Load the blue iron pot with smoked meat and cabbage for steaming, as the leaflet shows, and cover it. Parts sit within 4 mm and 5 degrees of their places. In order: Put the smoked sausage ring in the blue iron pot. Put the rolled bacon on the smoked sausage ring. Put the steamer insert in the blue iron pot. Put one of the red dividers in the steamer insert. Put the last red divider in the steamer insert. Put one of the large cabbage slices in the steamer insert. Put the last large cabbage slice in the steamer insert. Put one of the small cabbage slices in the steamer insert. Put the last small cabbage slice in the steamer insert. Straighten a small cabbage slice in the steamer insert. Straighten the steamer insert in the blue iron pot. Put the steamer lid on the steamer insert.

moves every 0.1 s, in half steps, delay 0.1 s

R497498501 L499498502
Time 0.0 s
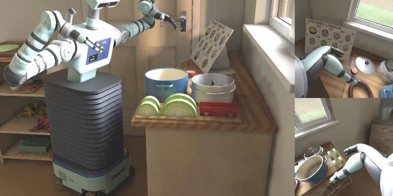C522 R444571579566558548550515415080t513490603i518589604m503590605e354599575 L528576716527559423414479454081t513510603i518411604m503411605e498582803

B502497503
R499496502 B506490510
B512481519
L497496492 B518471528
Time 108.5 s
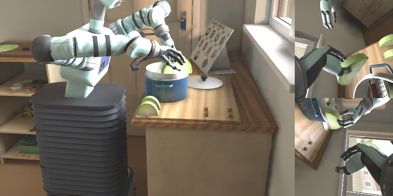C522 R526582531576565489536474589030t513518605i518561605m503562606e414557502 L522590584523597511456500590020t513477604i517446605m503445605e514545674

L500472524501466498500
L500478529503466499500
L499484530502466501500
L498492532500466500500
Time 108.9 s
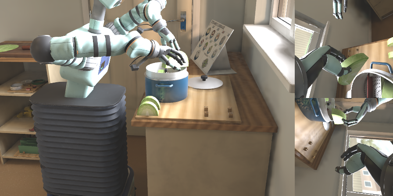C522 R526582531576565489536474589030t513518605i518561605m503562606e414556502 L522585589519597517433500575020t513477604i517446605m503445605e509536674

L499498535501466498500
L501502536501464498500t501480493m501507497
L501504536500464500500
L499504535502464501500
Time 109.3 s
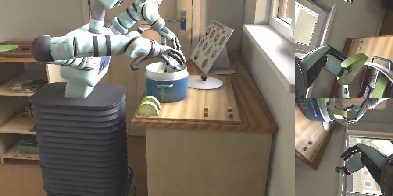C522 R526582531576565489536474589030t513518605i518561605m503562606e414557502 L522585597514597521416500554020t513477604i517446605m503445605e504530674

L499504537502464501500
L499502535500464500500
L500502533501468498500
L499500526501476498500
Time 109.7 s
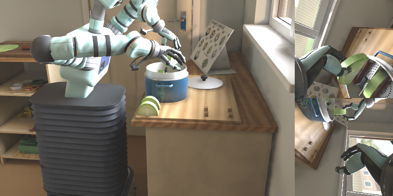C522 R526582531576565489536474589030t513518605i518561605m503562606e414557502 L523587605506597524403500526020t513477604i517446605m504445605e499524674

L499498517500484500500
L498498510502492501500
hold
L499496502
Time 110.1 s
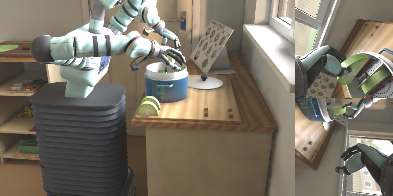C522 R526582531576565489536474589030t513518605i518561605m503562606e414557502 L523588608504597525401500516020t513477604i517446605m504445605e498523673

hold
hold
L497498501505500498500
L496500500511498496500
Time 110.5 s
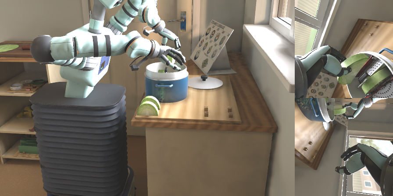C522 R526582531576565489536474589030t513518605i518561605m503562606e414557502 L523588608504597525401500516020t513477604i517446605m504445605e498523673

L496502500515498496500
L496506498518500495500
L496518500515500496500
L497532501511500496500
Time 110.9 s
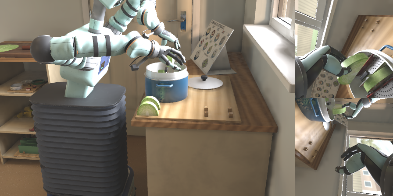C522 R526582531576565489536474589030t513518605i518561605m503562606e414556502 L523590608507593537401501515020t513477604i517446605m504445605e495523666

L499544502
L497552503
L497554503
L499552502
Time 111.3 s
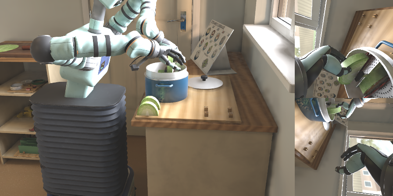C522 R526582531576565489536474589030t513518605i518561605m503562606e414556502 L522599608508591540401502515020t513477604i517446605m504445605e497526662

L499550502
L497546503
L497536503
L497524501
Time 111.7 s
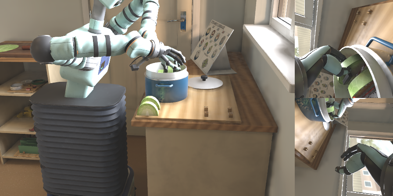C522 R526582531576565489536474589030t513518605i518561605m503562606e414556502 L523611608508591540401502515020t513477604i517446605m504445605e500531658

L498514504
L498508504
hold
hold
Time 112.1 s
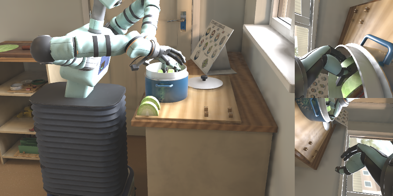C522 R526582531576565489536474589030t513518605i518561605m503562606e414556502 L522616608508591540401502515020t513477604i517446605m504445605e501533657

hold
L499498502t501490497i500507498m500504498
Lt499500500i500501500m500501500
Lt500501500i500499500m500499500
Lt500501500i500498500m500498500
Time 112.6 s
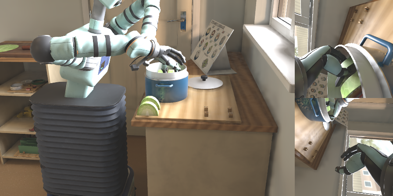C522 R526582531576565489536474589030t513518605i518561605m503562606e414556502 L523616608508591540401502515023t512480604i518445605m504444606e501534657

Lt500501500i500498500m500497500
L497496503t500501500i500497500m500497500
Lt500503500i500497500m500497500
Lt500502500
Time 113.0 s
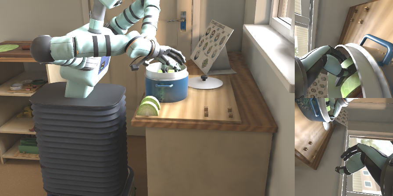C522 R526582531576565489536474589030t513518605i518561605m503562606e414556502 L522616608508591540401502515027t512481604i518442605m504441606e501533657

Lt500501500i500498500
Lm500499500
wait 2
L499492502
L499486502
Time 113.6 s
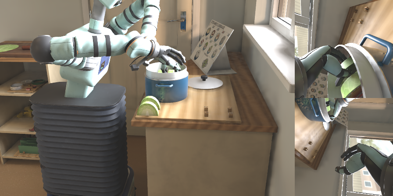C522 R526582531576565489536474589030t513518605i518561605m503562606e414556502 L522616608508591540401502515031t512483604i518439605m504439605e501533657

L497478503
L496468505
L496456505
L497450503
